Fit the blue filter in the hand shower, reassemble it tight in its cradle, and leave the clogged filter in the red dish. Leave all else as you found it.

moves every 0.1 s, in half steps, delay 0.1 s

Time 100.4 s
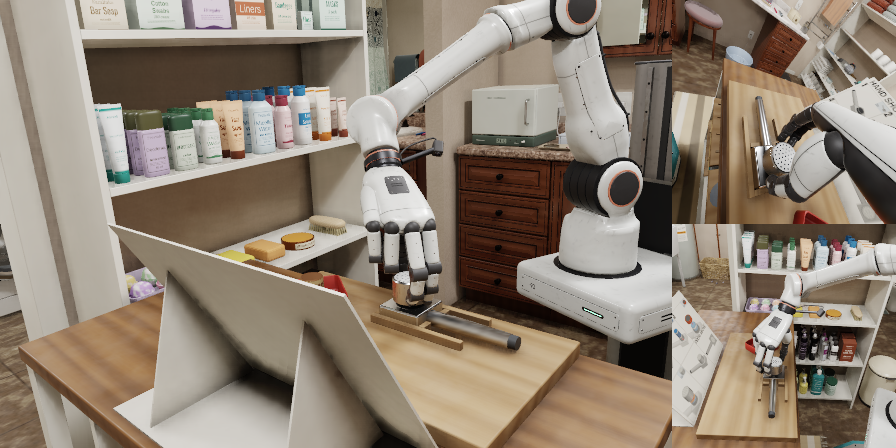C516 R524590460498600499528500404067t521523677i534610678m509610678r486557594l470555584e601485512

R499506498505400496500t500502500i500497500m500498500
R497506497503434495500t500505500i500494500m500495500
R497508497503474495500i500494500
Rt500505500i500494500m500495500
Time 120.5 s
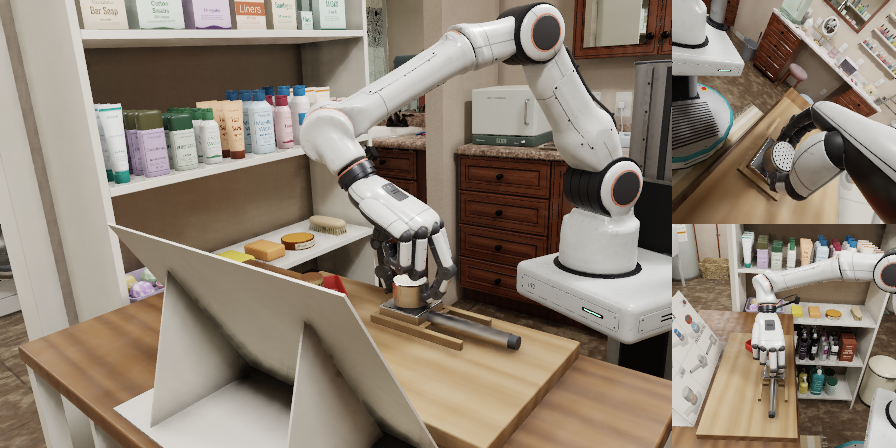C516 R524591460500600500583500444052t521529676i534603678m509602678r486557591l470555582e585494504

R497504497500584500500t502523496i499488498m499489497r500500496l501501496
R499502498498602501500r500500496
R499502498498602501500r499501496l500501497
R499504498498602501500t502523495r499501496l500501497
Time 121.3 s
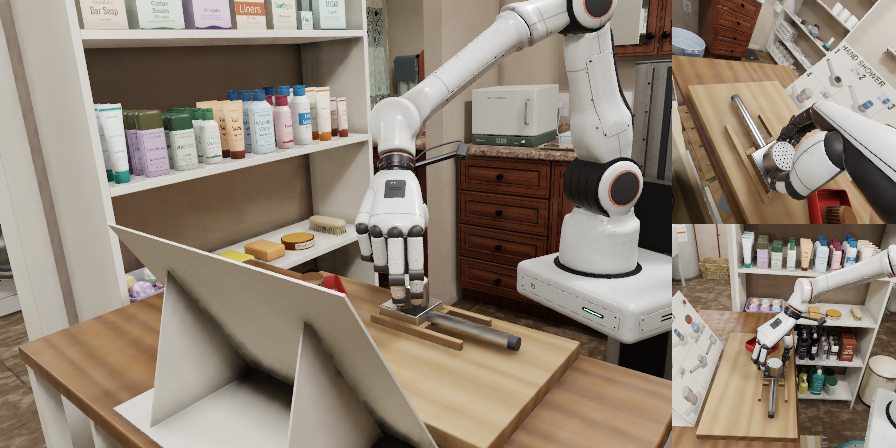C516 R524592460502600500466501406051t522529677i534602678m509601678r486558582l470558574e617480516

R499502496501554504500r499502499l500501499
R499502496500540503500
R499502496500532503500
R499502496501530502500r500502499
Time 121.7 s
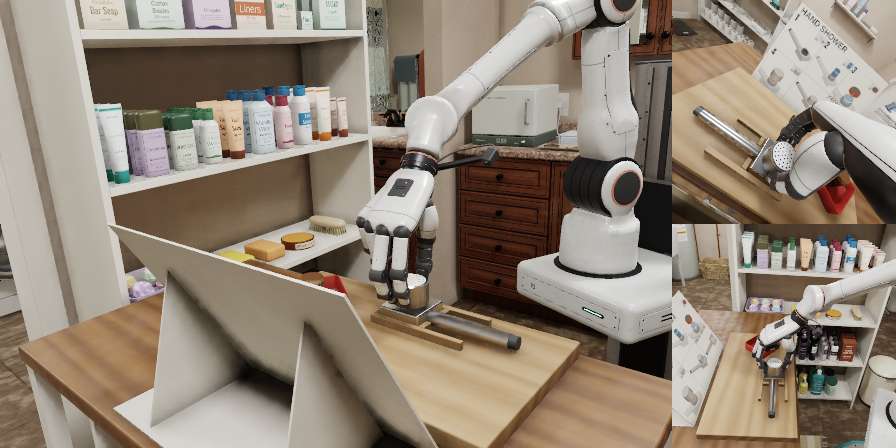C516 R524592460501600500434501425051t521529677i534602678m509601678r485559580l469559573e625479518

R499502496501532502500
R499502496500532503500
R499502496500530503500
R498502494501530502500
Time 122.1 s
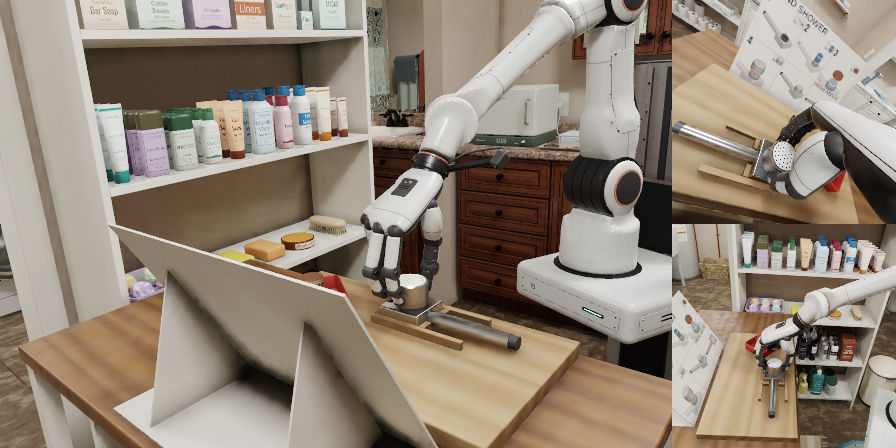C516 R524592460501600500419500441051t521529677i534602678m509601678r486561580l469559572e628479519

R499502493501528502500
R499502493501528502500
R499502493501528502500
R499502493501528502500
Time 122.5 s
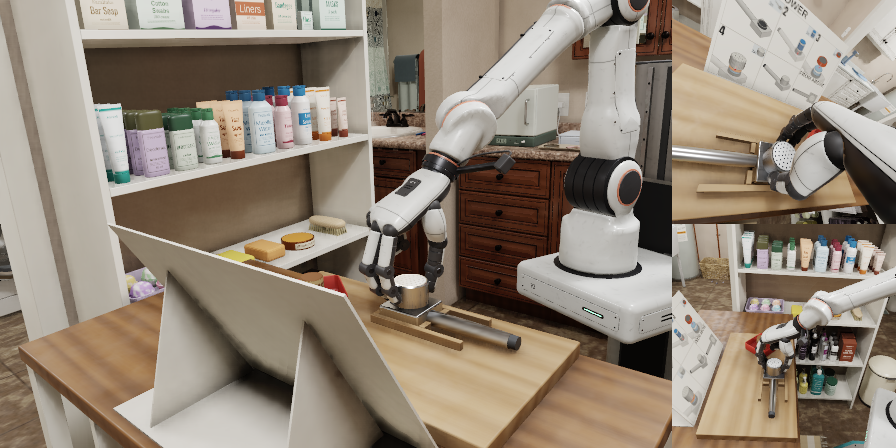C516 R524592461501600500408501460051t521529677i534602678m509601678r486561580l469559572e630479520

R499502493500528500500
R498504494500532500500
R499504496501540502500
R499504496501548502500
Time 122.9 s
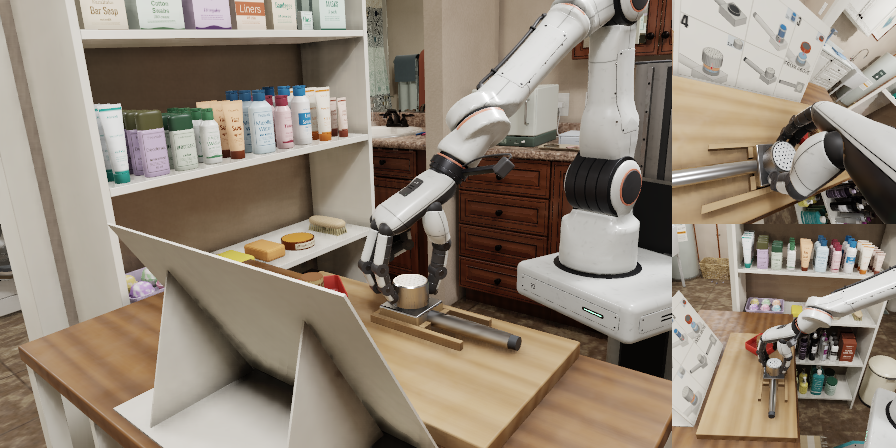C516 R524592461501600499401501486051t520529677i534602678m509601678r486561580l469559572e629479519

R498504494503554500500
R498504494503560500500
R496504495502576499500
R497504497502592499500
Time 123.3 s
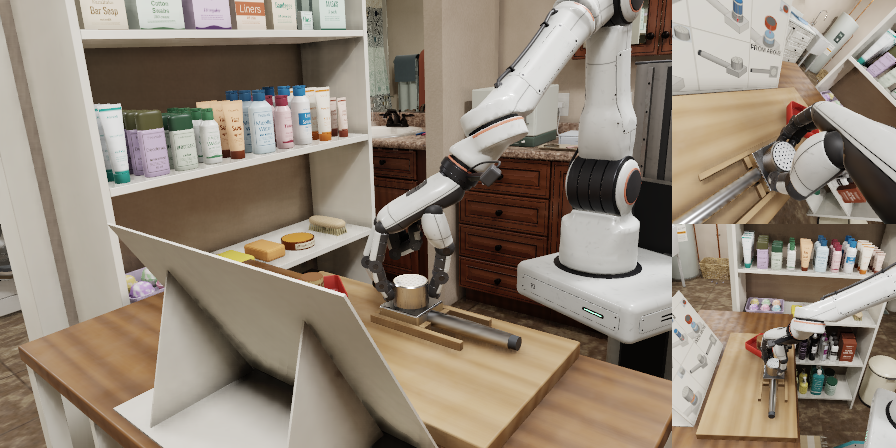C516 R524592461500600499403500523051t520529677i534602678m509601678r486561580l469559572e625480515

R497504497502600499500
R497504497502602499500
R499504496503602497500
R499504496503600497500
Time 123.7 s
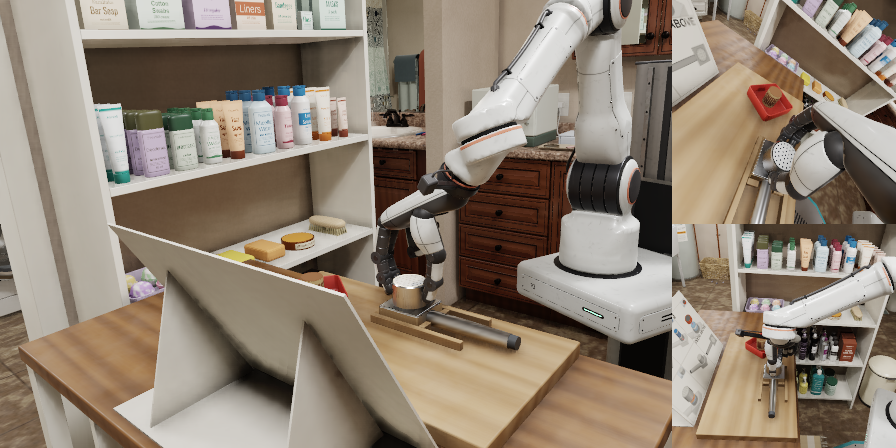C516 R524592461499600499453501588051t521529677i534602678m509601678r486561580l469559572e608486496

R497504497502586496500
R497504497500568497500t506523495
R497504497500552497500
R499504498500538497500
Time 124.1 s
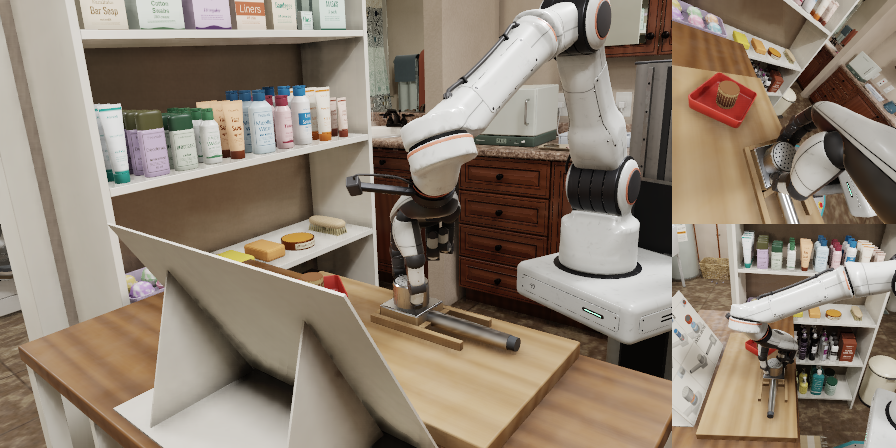C516 R525592460499600500505500600051t517529676i534601678m509602678r486561580l469559572e598492489

R499504498502522499500t510523496
hold
Rt513523495
hold
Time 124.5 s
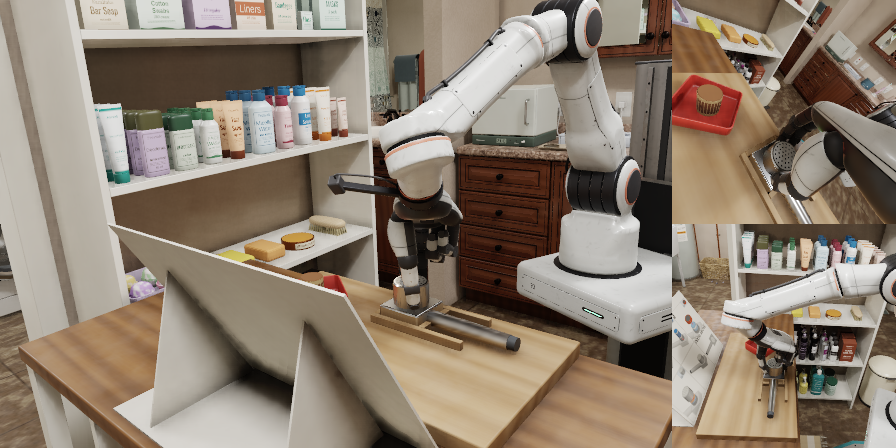C516 R525592460500600500522500598050t515530676i535601678m509601678r486561580l469559572e594494487

Rt510517497i498492498m500493498
Rt503505500i499498500m500498500
Rt500499500i500501500m500501500
Rt500499500i500502500m500502500
Rt501499500i500502500m500502500
R497504497500502500500t501499500i500503500m500503500
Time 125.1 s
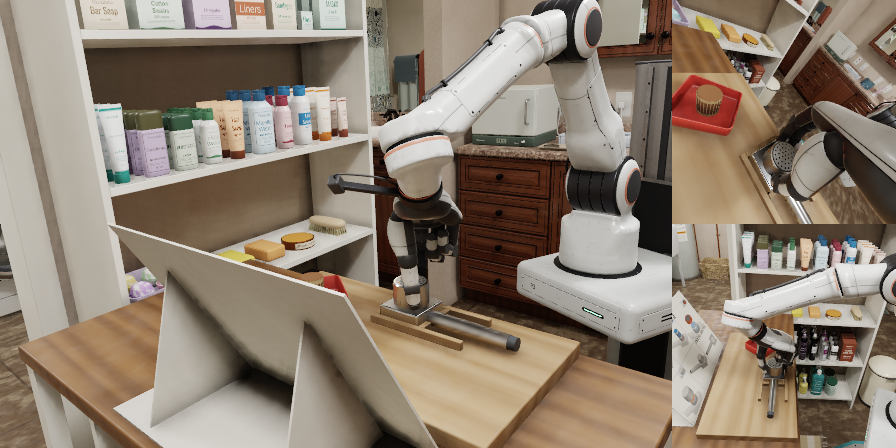C516 R525592460500600500523500597054t514527676i535602678m509602678r486561580l469559572e594494487

Rt502495500i500506500m500506500r500499502l500499502
Rt505489500i500511500m500511500l501497504
Rt506488500i499512500m500512500r500497509l501497508
Rt504493500i499508500m500508500r500498506l501499505
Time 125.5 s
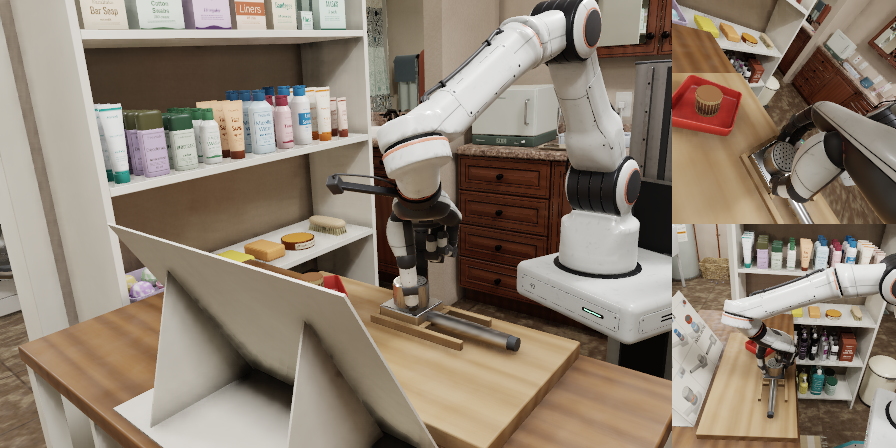C516 R525592461500600500523500597071t518520676i535611678m509612678r486560582l469557575e594494487

Rl500500503
Rr500500503l501500502
R497498497t501499500i500502500m500502500
R497482497t501493500i500508500m500508500r500500503l501500502
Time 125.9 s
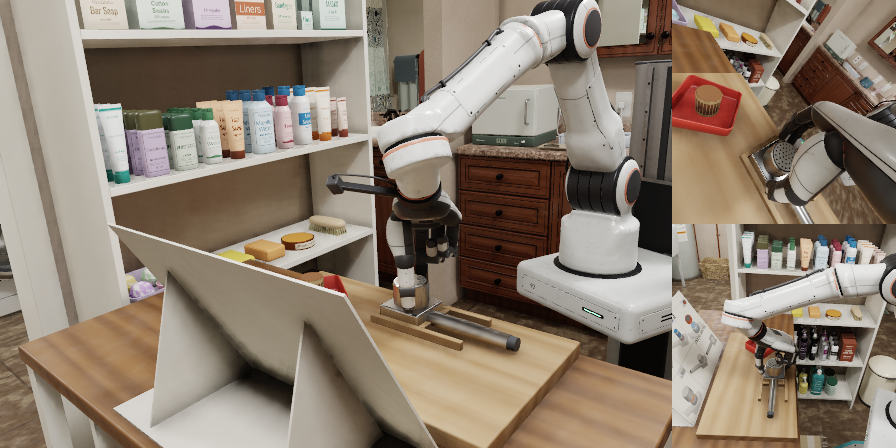C516 R525592461500600500523500597081t521515676i534617678m509617678r486558589l470556581e594494488

R497462497r500500503l500500503
R499446496r500500503
R499438496500496500500r500500503
R500434497502482499500r500499502l501500501
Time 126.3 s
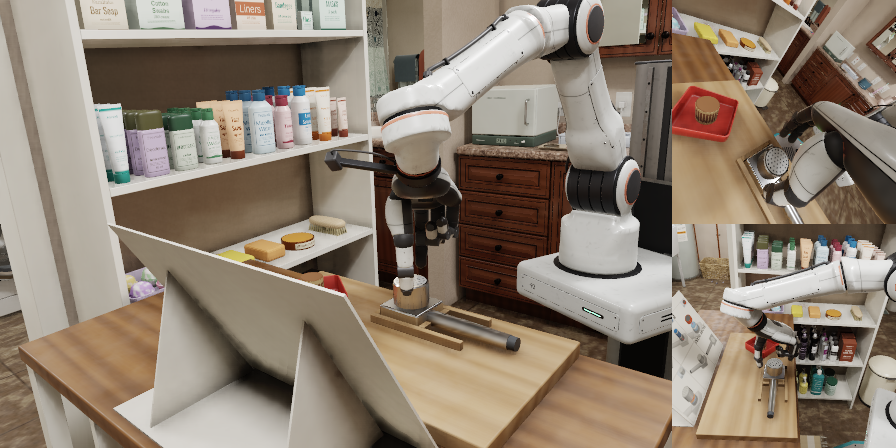C516 R525582460500600500523500597095t521509676i534624678m509625678r486558592l469556584e596493489

R503430500502470499500
R511434504500466500500
R522438510501464502500
R533444516503464500500
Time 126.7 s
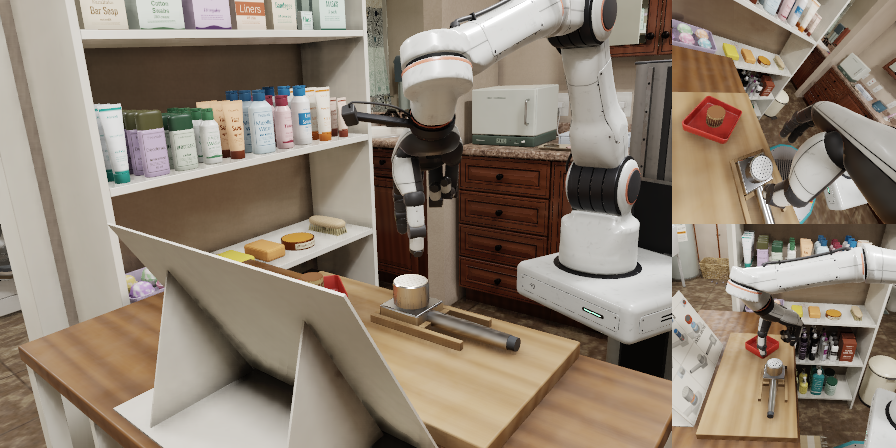C516 R528565462500600499497501600096t522508676i534625678m509625678r486557594l470556584e607486497

R540452521502464499500
R540462521502464499500
R537468518503466500500
R529476515503466500500
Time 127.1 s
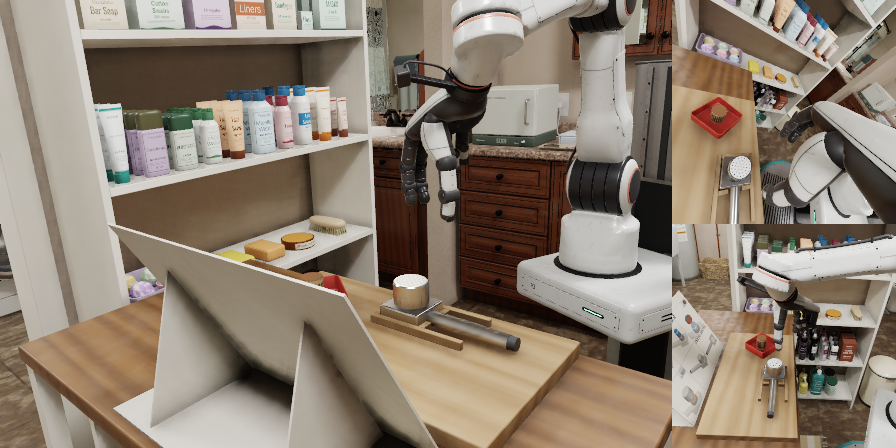C516 R536556467500600499473501596096t522508676i534625678m509625678r486557594l470556584e617481506

R522484510500468500500
R511494504500482500500
hold
hold
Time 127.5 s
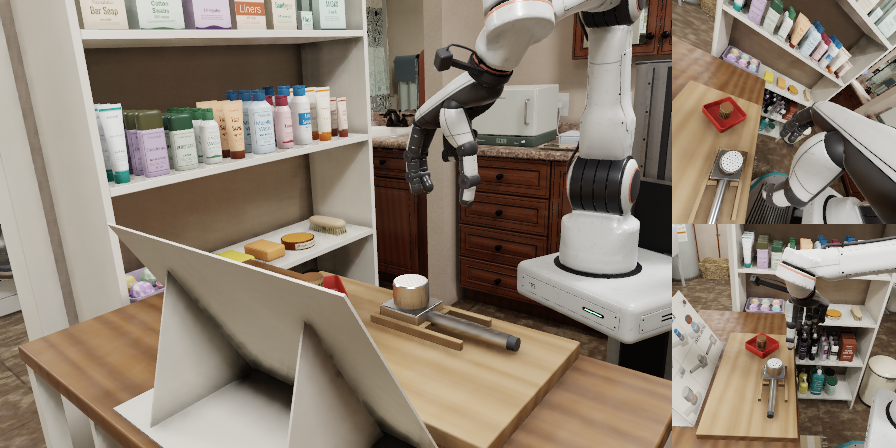C516 R540553469500600499455500589096t522508676i534625678m509625678r486557594l470556584e627479515

hold
hold
hold
R499500496
hold
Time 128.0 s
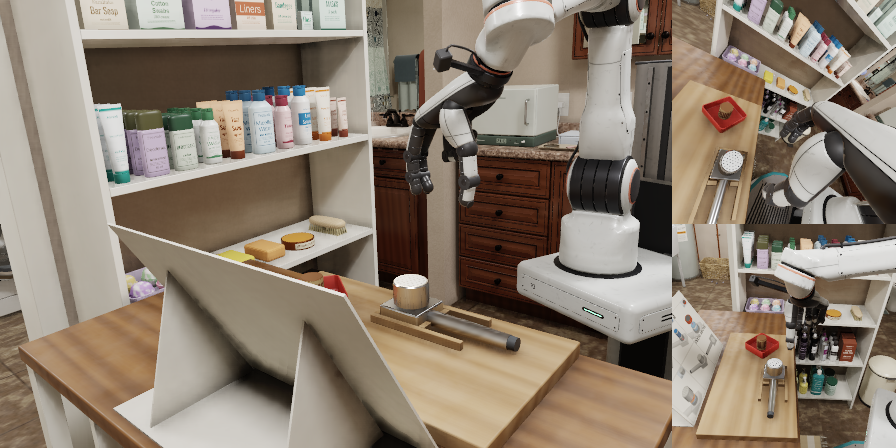C516 R540553469500600500455500589096t522508676i534625678m509625678r486557594l470556584e626479515

hold
hold
hold
hold
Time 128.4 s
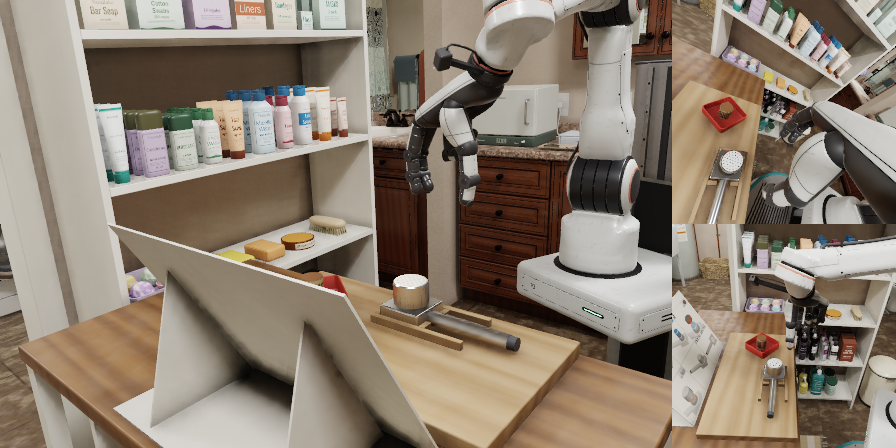C516 R540552469500600500455500590096t522508676i534625678m509625678r486557594l470556584e626479515

hold
hold
hold
hold
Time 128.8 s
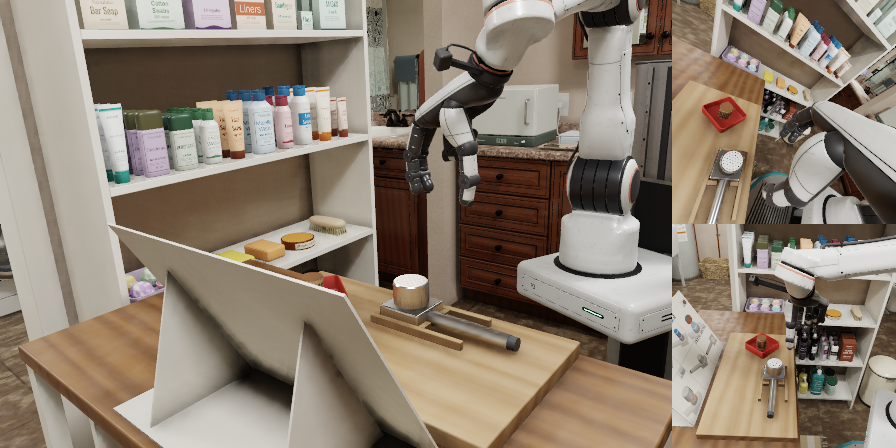C516 R540552469500600500455500590096t522508676i534625678m509625678r486557594l470556584e626479515

done
